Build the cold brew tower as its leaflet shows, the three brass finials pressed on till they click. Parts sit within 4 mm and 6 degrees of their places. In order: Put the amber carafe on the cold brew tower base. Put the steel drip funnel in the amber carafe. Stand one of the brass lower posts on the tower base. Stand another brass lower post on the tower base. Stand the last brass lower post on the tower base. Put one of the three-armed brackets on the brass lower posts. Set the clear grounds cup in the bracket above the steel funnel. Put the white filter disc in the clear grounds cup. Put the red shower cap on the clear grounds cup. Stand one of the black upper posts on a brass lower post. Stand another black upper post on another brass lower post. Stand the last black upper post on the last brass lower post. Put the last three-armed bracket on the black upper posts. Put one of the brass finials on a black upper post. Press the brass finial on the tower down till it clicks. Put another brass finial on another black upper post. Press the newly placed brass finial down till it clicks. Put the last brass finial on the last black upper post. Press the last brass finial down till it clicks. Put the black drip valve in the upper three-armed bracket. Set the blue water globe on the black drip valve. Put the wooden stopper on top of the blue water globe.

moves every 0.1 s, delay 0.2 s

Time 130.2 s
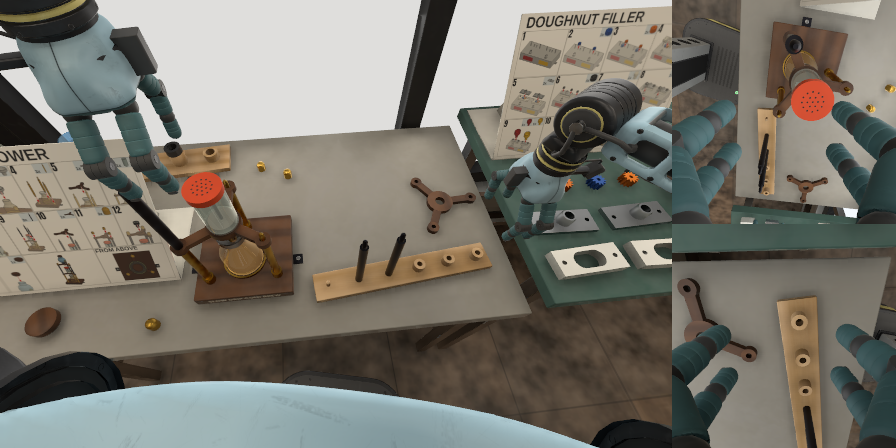C558 R581614326500600500509500400075t519454631i519545631m481546631r481454631e620554260 L453559307500600499476501597069t518542631i519457631m481458631r481542631e385527275

L564532499
L563532499
L564532499
L564532499501500499500
L564532499e559498530
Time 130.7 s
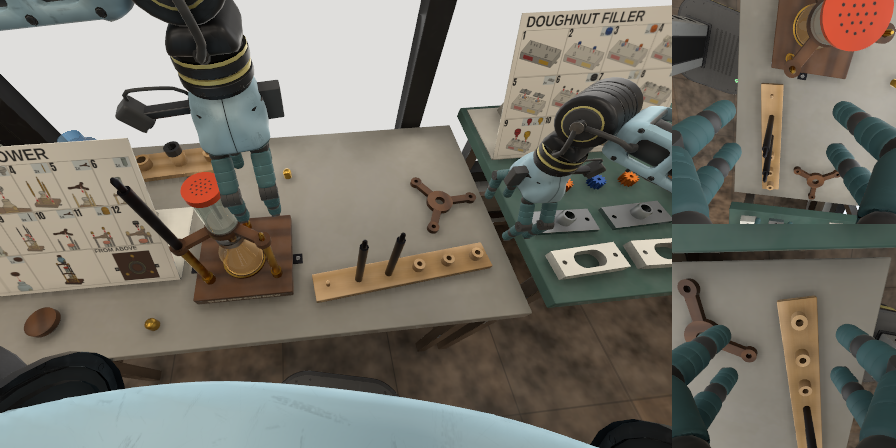C558 R581614326500600500509500400075t519454631i519545631m481546631r481454631e620554260 L478571308499600499476501597070t518543631i519457631m481458631r481543631e402520291

L564533499e560501526
L562534499e561506522
L560537499501500498500e559511518
L552540499
L541541499
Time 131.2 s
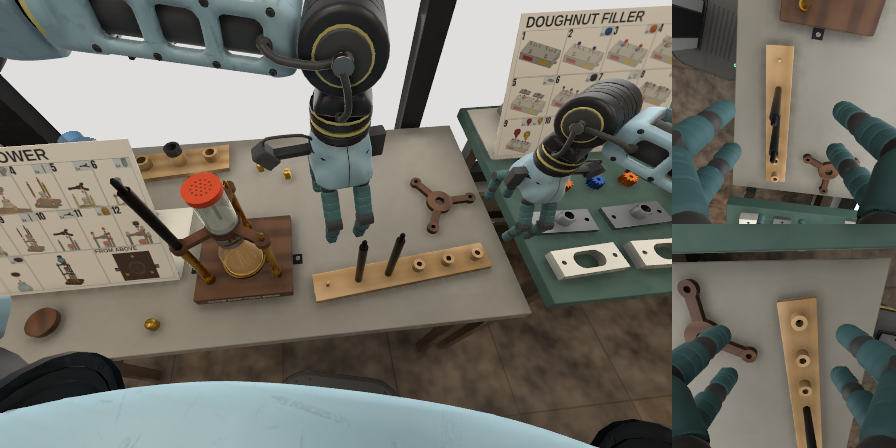C558 R581614326500600500509500400075t519454631i519545631m481546631r481454631e620554260 L503584308498600499476501597070t518543631i519457631m481458631r481543631e426520303

L526537499
L513531499
L504520499
hold
L499504499
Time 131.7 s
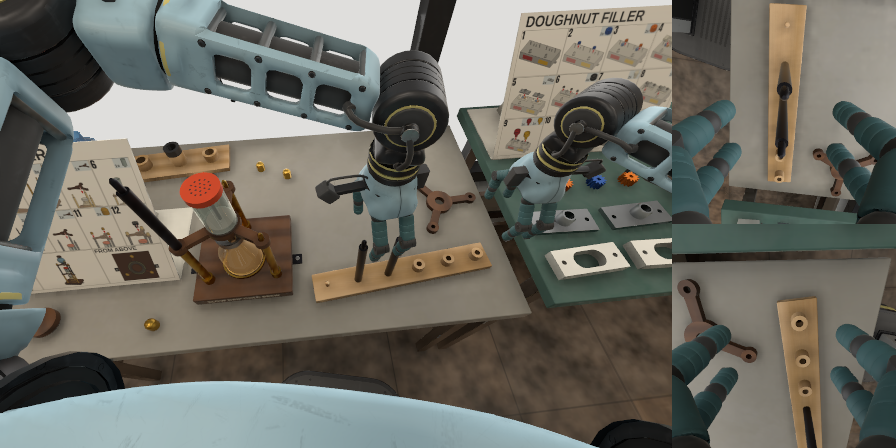C558 R581614326500600500509500400075t519454631i519545631m481546631r481454631e620554260 L517598308499600499476501597070t518543631i519457631m481458631r481543631e442526307

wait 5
L498500499
hold
hold
hold
L498513499501500500500t500495500i500506500m500506500r500494500
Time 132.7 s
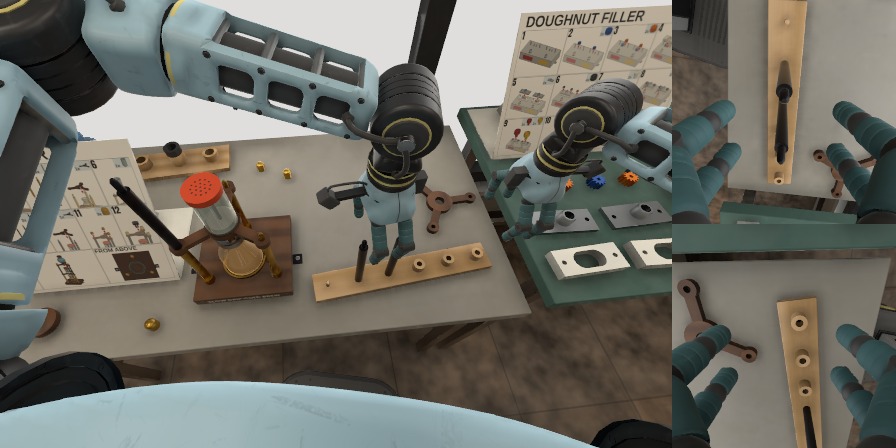C558 R581614326500600500509500400075t519454631i519545631m481546631r481454631e620554260 L517600308500600499476501597070t518543631i519457631m481458631r481543631e442527308

L498525498t500488500i500512500m500513500r500488500
L498532498i500512500r500488500
L498531498t500488500i500512500m500512500r500488500
L499526499t500488500i500512500m500512500r500488500
L499519499t500488500i500512500m500512500r500488500
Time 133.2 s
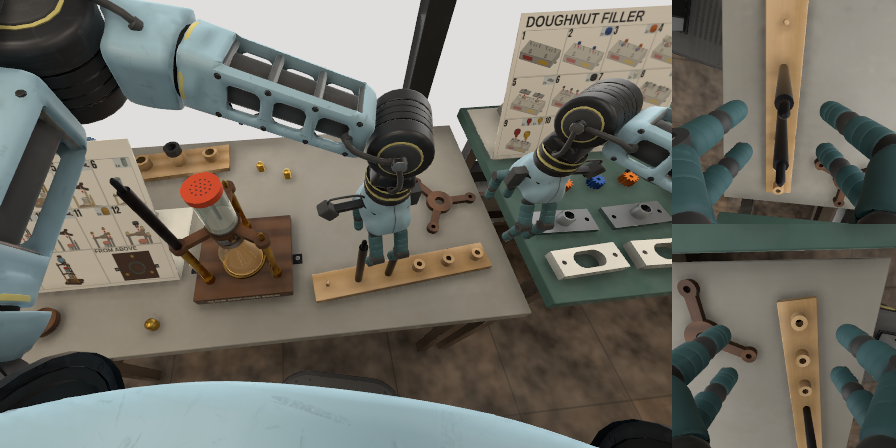C558 R581614326500600500509500400075t519454631i519545631m481546631r481454631e620554260 L517608308500600500476500597049t518532631i519467631m481468631r481533631e443530308

L499511499t500487500i500513500m500512500r500488500
Lt500488500i500513500m500512500r500488500
Lt500496499i500505499m500504499r500495499
Lt500491497i500513496m500512496r500487496
L499500499t500487493i500520490m500519491r500481491
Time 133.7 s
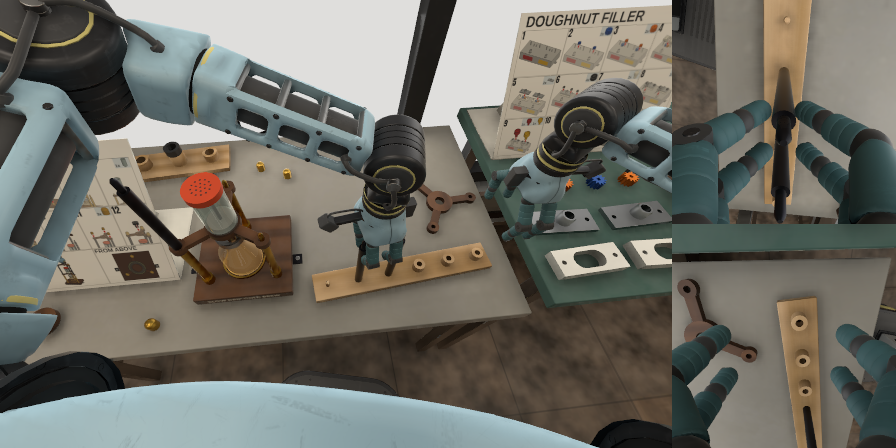C558 R581614326500600500509500400075t519454631i519545631m481546631r481454631e620554260 L517614308500600500476500597014t518514632i519484632m481485631r481516631e444533309

Lt500484493i500523489m500521490r500479490
L499498499t500484493i500523488m500516492r500484492
L499497499t500485494m500514493r500486493
L499493499
L499488499
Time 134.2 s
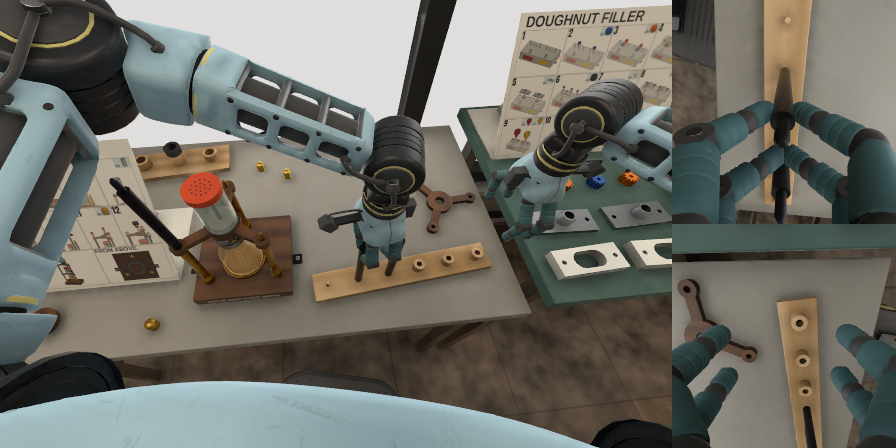C558 R581614326500600500509500400075t519454631i519545631m481546631r481454631e620554260 L516614308500600500476500597010t518512630i519486631m481495627r481506627e444533309

L499484499
L499482499
L499484499
L499489499
hold
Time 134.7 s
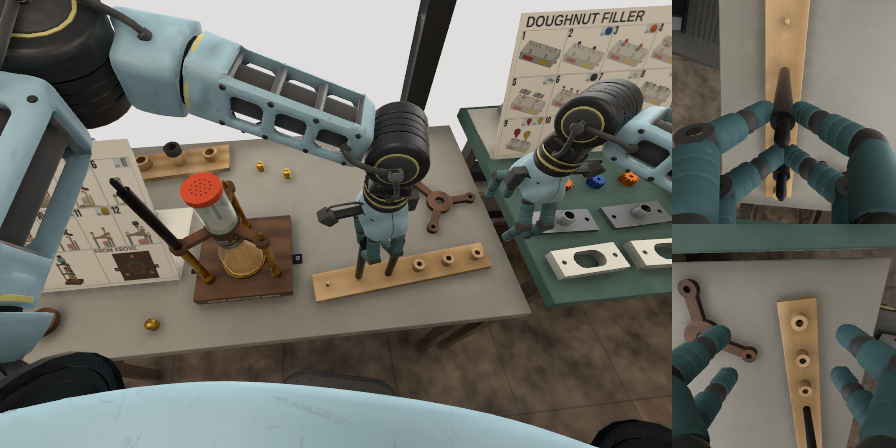C558 R581614326500600500509500400075t519454631i519545631m481546631r481454631e620554260 L517609308500600500476500597010t518512630i519486631m481495627r481506628e444531309

hold
hold
hold
L498492500
L496483501
L490472504
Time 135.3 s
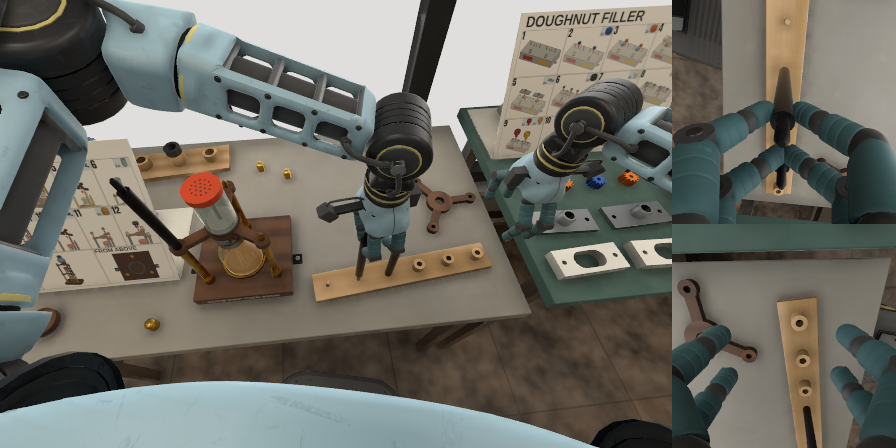C558 R581614326500600500509500400075t519454631i519545631m481546631r481454631e620554260 L516607308500600500476500597010t518512630i519486631m481495627r481506628e443530308

L481465508
L468460514
L458459518
L450460522
L446462524
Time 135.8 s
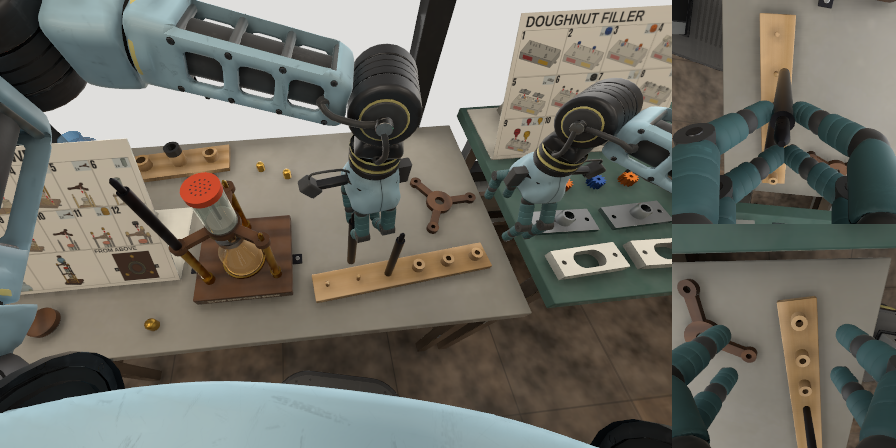C558 R581614326500600500509500400075t519454631i519545631m481546631r481454631e620554260 L510595311500600501476500597010t518512630i519486631m481495627r481506628e436526307

L444463525e452492482
L443463525e455493480
L443464525e459495479
L444464525
L444464526
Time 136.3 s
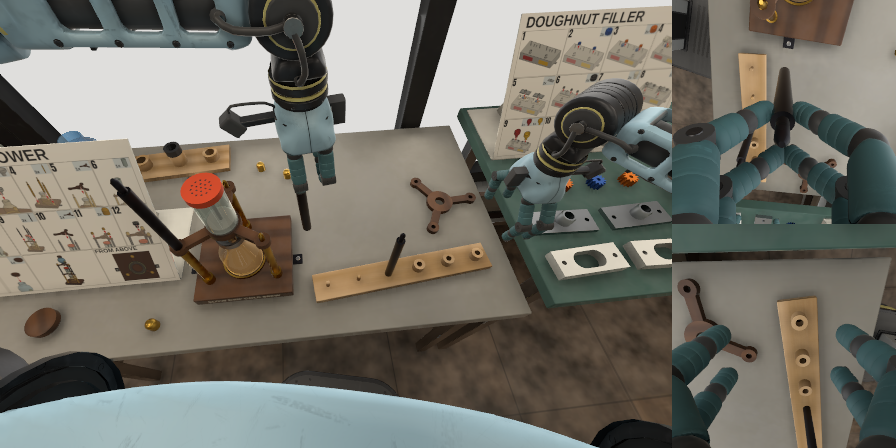C558 R581614326500600500509500400075t519454631i519545631m481546631r481454631e620554260 L489580321501600500476500597010t518512630i519486631m481495627r481506628e417522301

L444464525
L444465525
L446469524
L451479522
L458491519
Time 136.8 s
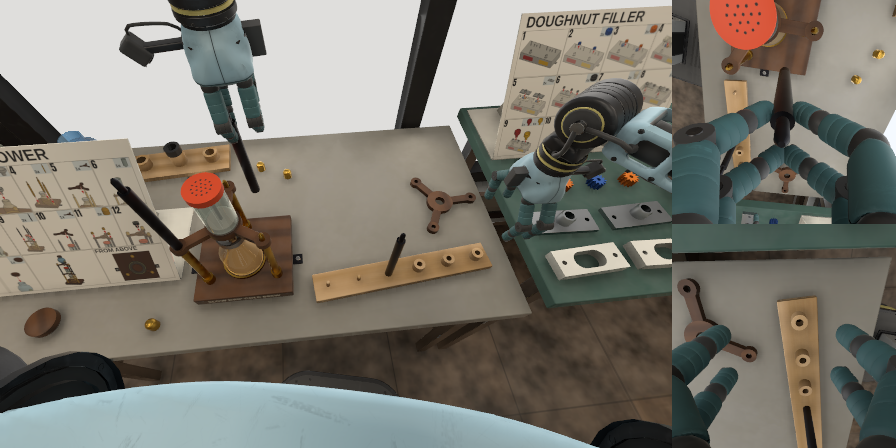C558 R581614326500600500509500400075t519454631i519545631m481546631r481454631e620554260 L467566332501600500476500597010t518512630i519486631m481495627r481506628e403522292

L471505513
L483515507
L492514502500500501500
hold
hold
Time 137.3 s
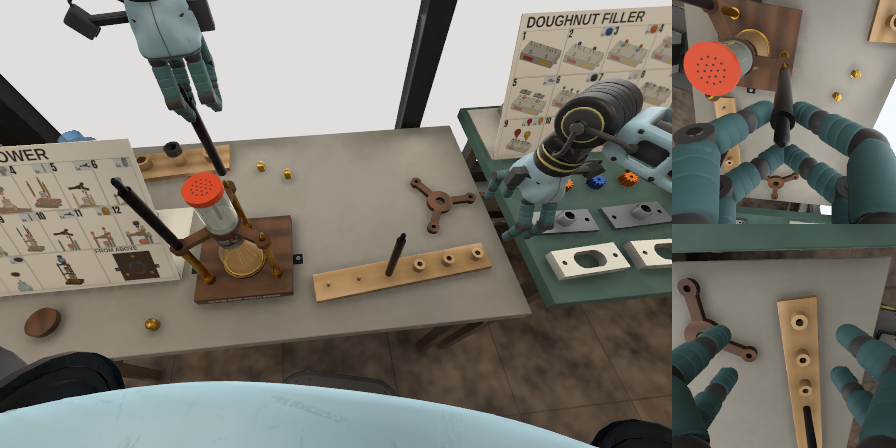C558 R581614326500600500509500400075t519454631i519545631m481546631r481454631e620554260 L454565338501600500476500597010t518512630i519486631m481495627r481506628e397524288

L500501499
hold
L500500499
hold
hold
L500499498
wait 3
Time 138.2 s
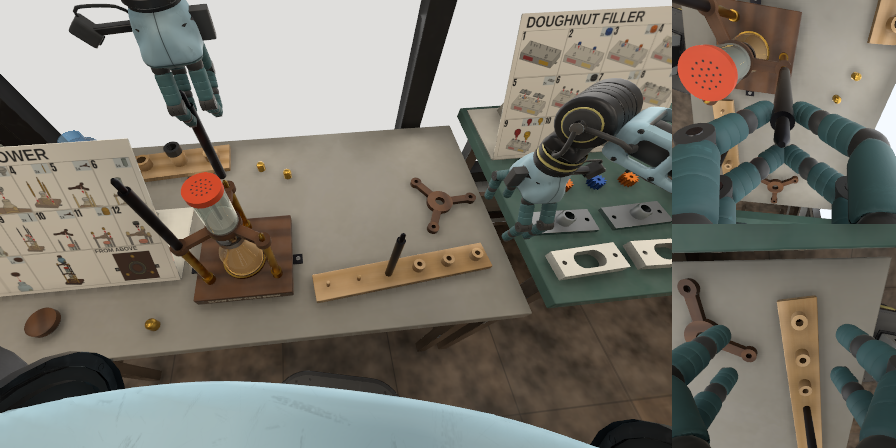C558 R581614326500600500509500400075t519454631i519545631m481546631r481454631e620554260 L454567338500600500476500597010t518512630i519486631m481495627r481506628e397525288

L501502499499500500500
L501505499
L501508499
L500509499
L500511499e499502500
L499512499500500499500e499500499
L499512499e499502500
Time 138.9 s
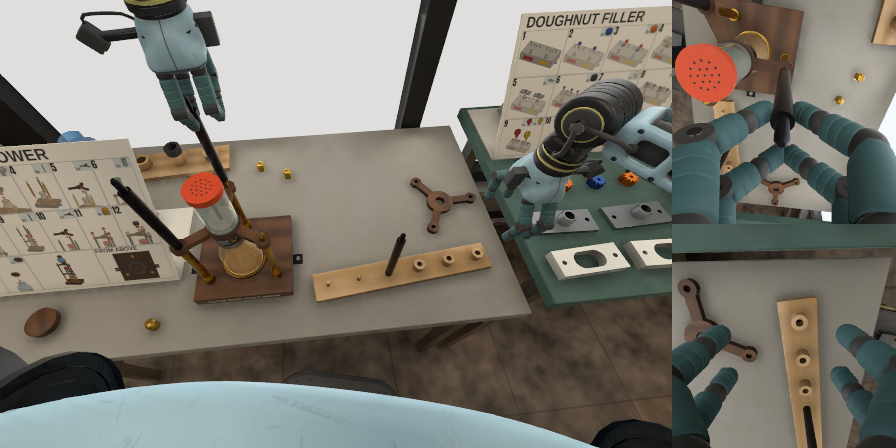C558 R581614326500600500509500400075t519454631i519545631m481546631r481454631e620554260 L454569338500600499476501597010t518512630i519486631m481495627r481506628e397526289

L499510498
L500507498
hold
hold
hold
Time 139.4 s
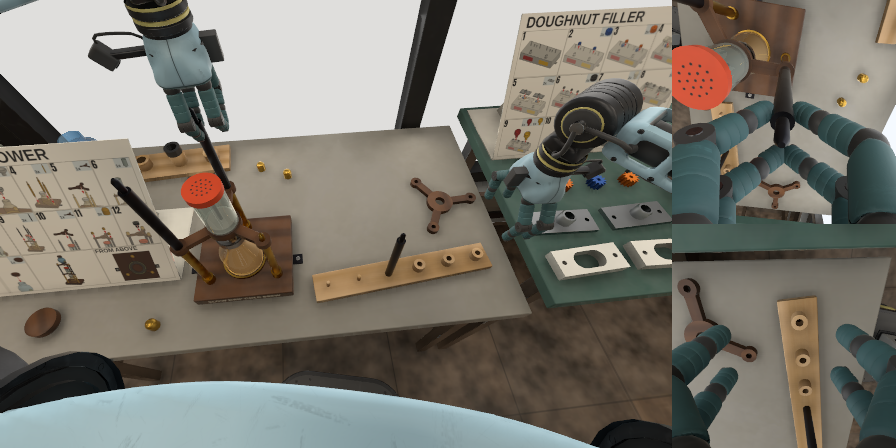C558 R581614326500600500509500400075t519454631i519545631m481546631r481454631e620554260 L454574338501600499476501597010t518512630i519486631m481495627r481506628e396527288

hold
Lt500489496i500518492m500510495r500489495
L499500499t500496499i500506498m500504499r500496499
L499499499t500501500i500499500m500499500r500501500
L500497499t500503500i500497500m500497500r500503500
L500491499t500505500i500495500m500495500r500505500
L500482499t500518500i500483500m500481502r500519502
L498469499t500528500i500473500m500468503r500531503
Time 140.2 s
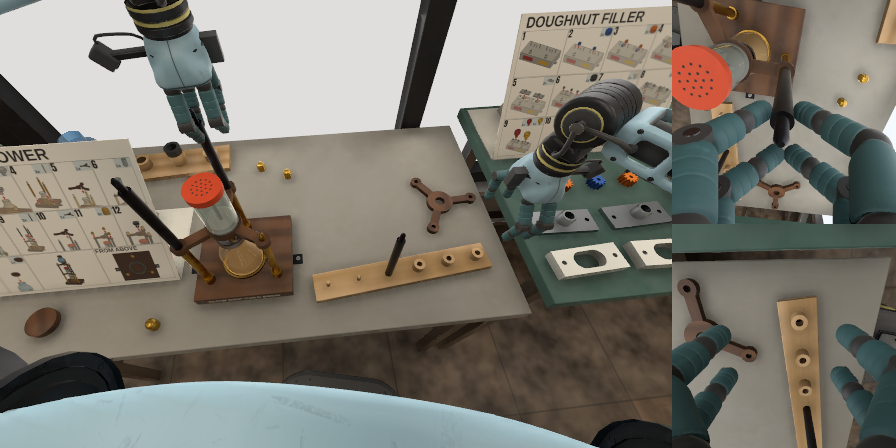C558 R581614326500600500509500400075t519454631i519545631m481546631r481454631e620554260 L454573338501600499476501597015t518515631i519484631m481492628r481508628e396527289

L499460499t500523500i500478500m500471502r500529502
L505459497m500480501r500520501
L514464494500501500500m500490500
L529480489500502501500
L543496484r500502500
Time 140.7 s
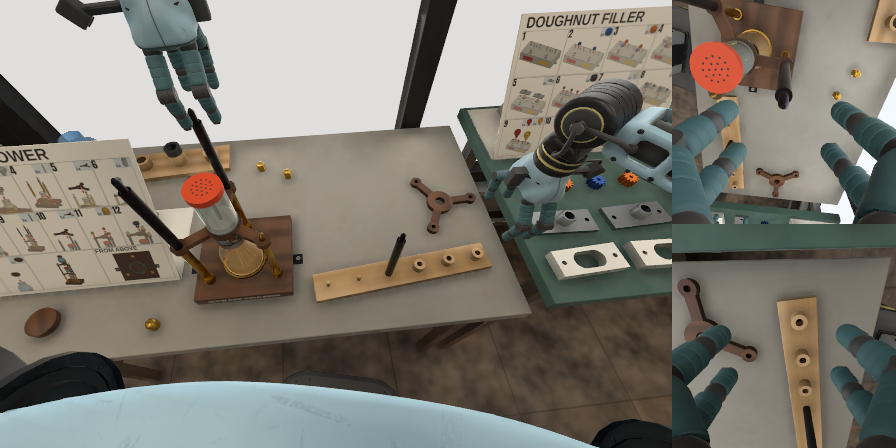C558 R581614326500600500509500400075t519454631i519545631m481546631r481454631e620554260 L455560338501600499476501597067t518542631i519459631m481461631r481540631e398523289

L553512480500503500500e526491515
L559522478500503500500m500499500
L562527477500504499500
L563530476500504499500
L563531476500505499500
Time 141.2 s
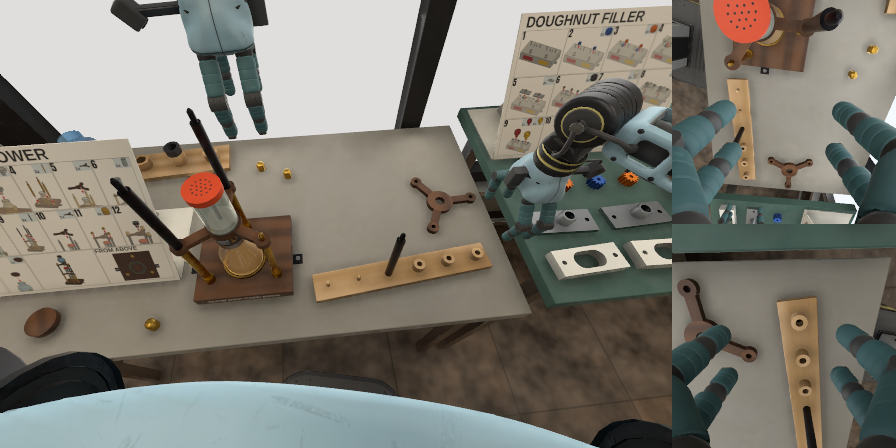C558 R581614326500600500509500400075t519454631i519545631m481546631r481454631e620554260 L473561332499600499479501598069t518542631i519458631m481458631r481542631e406519293

L563531475500505499500
L563531476500505499500
L563531476500504499500
L563531476501504499500e554505513
L563531476501504498500e557507510
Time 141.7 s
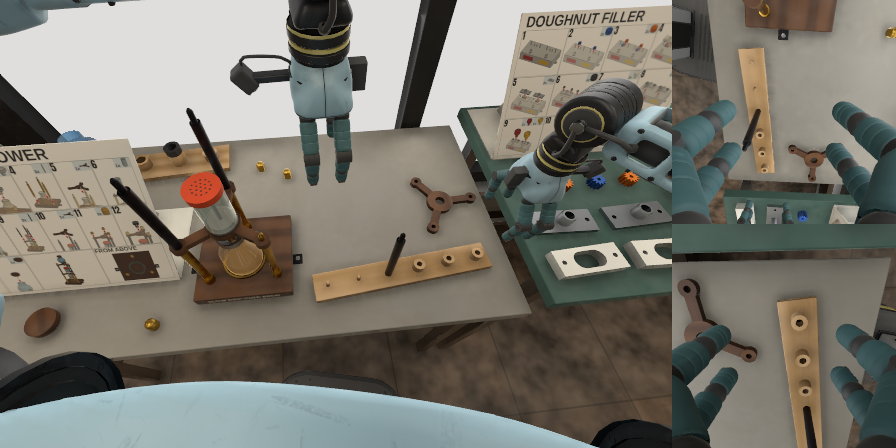C558 R581614326500600500509500400075t519454631i519545631m481546631r481454631e620554260 L498573323499600499486501599069t518542631i519458631m481458631r481542631e423519301

L562533476501504498500e558508506
L560535477501504498500e558514504
L553539479
L543541483500503499500
L528538488
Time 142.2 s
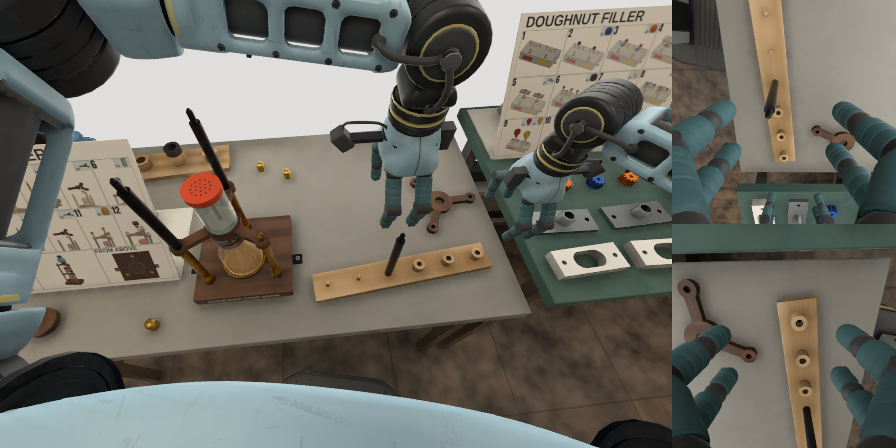C558 R581614326500600500509500400075t519454631i519545631m481546631r481454631e620554260 L523587314499600500491500600069t518542631i519458631m481458631r481542631e446521305

L515532493
L505521497501501498500
L501511498
hold
hold
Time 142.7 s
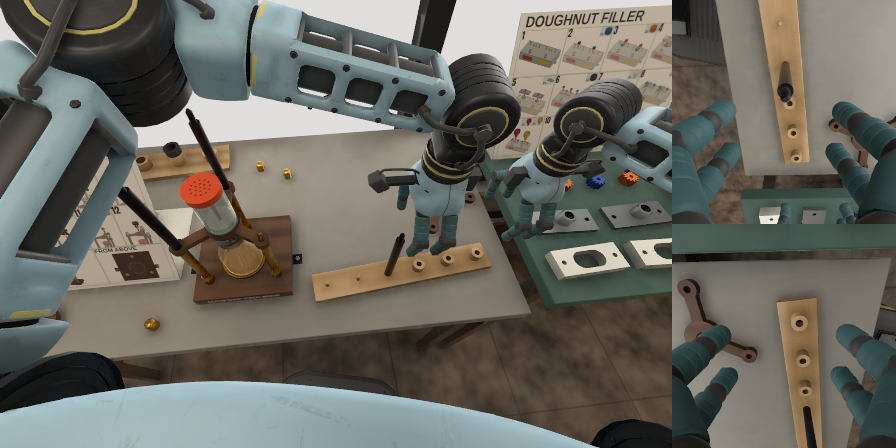C558 R580614326500600500509500400075t519454631i519545631m481546631r481454631e620554260 L533600310499600500493500600069t518542631i519458631m481458631r481542631e458528306

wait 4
L498500500
hold
hold
L498499499
hold
hold
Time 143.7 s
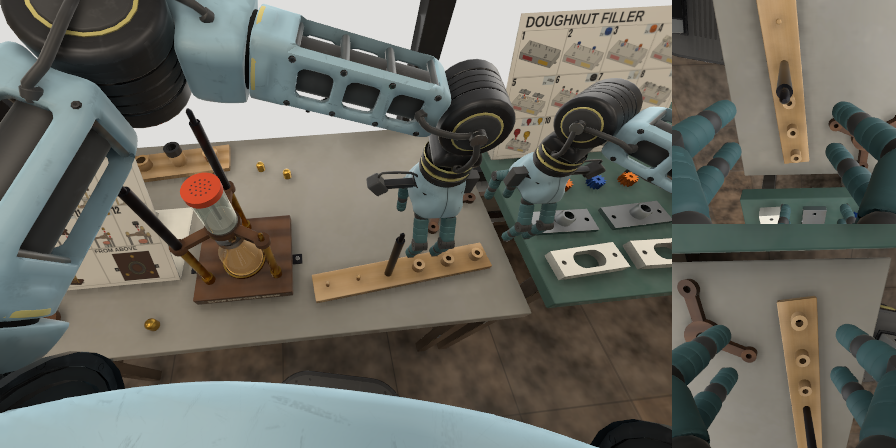C558 R581614326500600500509500400075t519454631i519545631m481546631r481454631e620554260 L533600310500600500494500600069t518542631i519458631m481458631r481542631e458529306

hold
L499513499t500488500i500512500m500512500r500489500
L499526499
L499533499t500488500i500512500m500512500r500489500
L499532499t500488500i500512500m500512500r500488500
L498526499t500488500i500512500m500512500r500488500
L498519499t500488500i500512500m500512500r500487500
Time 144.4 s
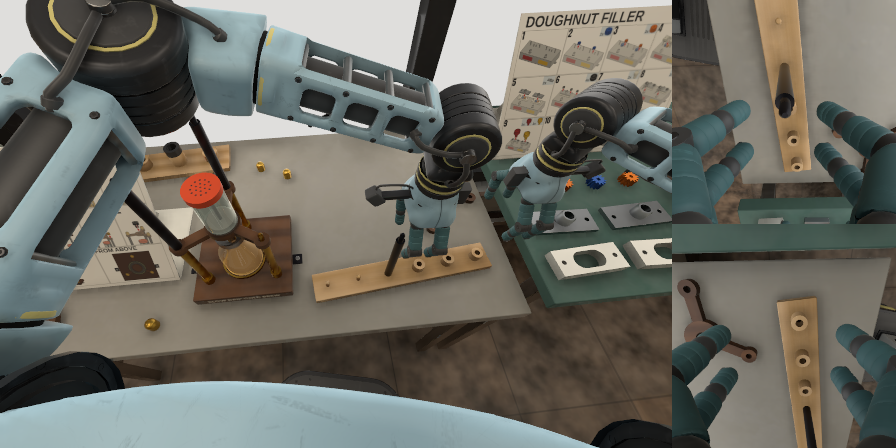C558 R581614326500600500509500400075t519454631i519545631m481546631r481454631e620554260 L533608310500600500494500600045t518530631i519469631m481469631r481532632e459532307

Lt500488500i500513500m500513500r500487500
L499505499t500498499i500504499m500504499r500496499
Lt500493497i500512496m500512496r500488496
Lt500498500i500503499m500503499r500496499
Lt500492498i500512496m500511496r500488496
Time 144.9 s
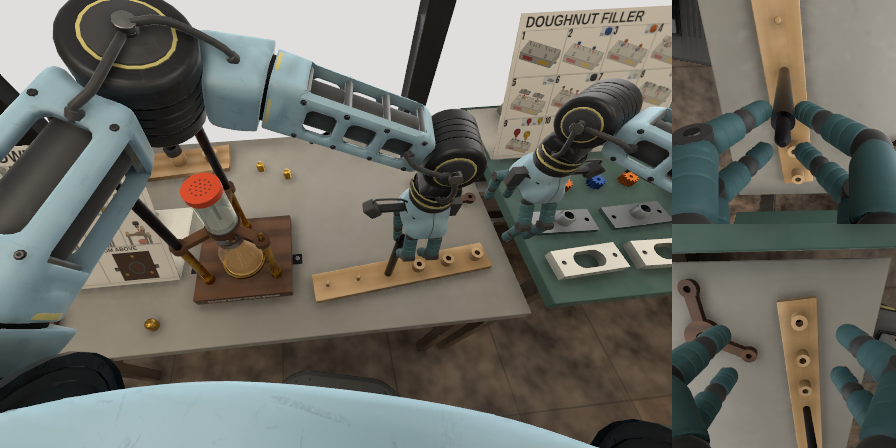C558 R581614326500600500509500400075t519454631i519545631m481546631r481454631e620554260 L533614310500600500494500600016t518515631i519484631m481484631r481516631e460535307

Lt500487495i500519492m500516493r500483493
L499498499t500484493i500523489m500519491r500481490
L499497499r500486492
L499493499i500523489
L499488499
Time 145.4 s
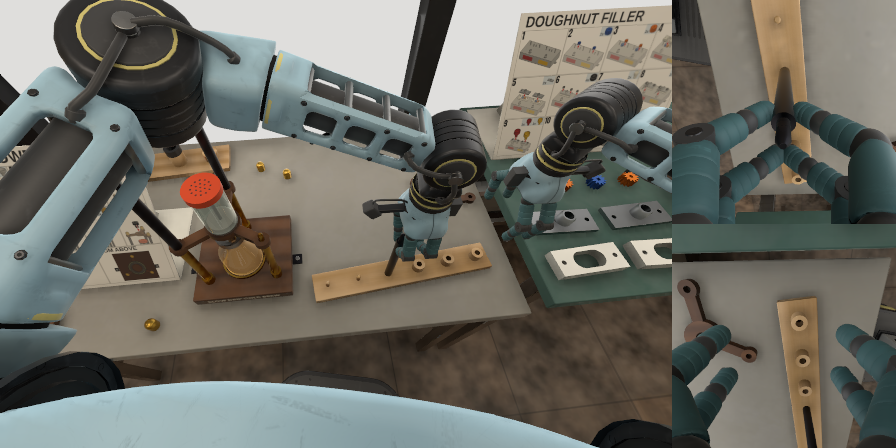C558 R581614326500600500509500400075t519454631i519545631m481546631r481454631e620554260 L533614310500600500494500600010t518513630i519486630m481494627r481505628e460535307

L499484499
L499481499
L499483499
hold
hold
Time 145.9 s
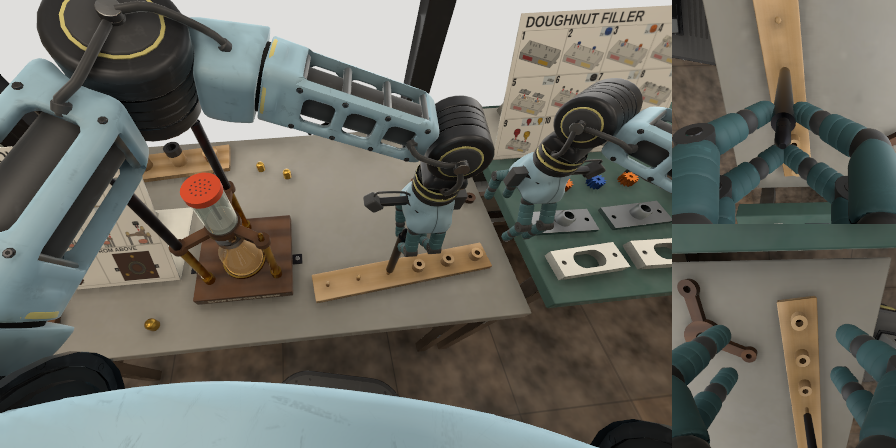C558 R580614326500600500509500400075t519454631i519545631m481546631r481454631e620554260 L533609310500600500494500600010t518512630i519487630m481494627r481505628e459533307

hold
hold
hold
R496502504500499500500 L498491499
R493506510500497500500 L496482499
R489512520500493500500 L489470499
